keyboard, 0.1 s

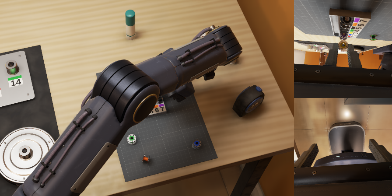R 129 828 142, 0 100 0, 35 0 -94, 110. L 3 988 585, -78 60 -21, 26 0 -97, 20. Camera 1042, 1 86 50, 100 -2 0

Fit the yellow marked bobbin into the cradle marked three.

L> d1 f1 j1 x3
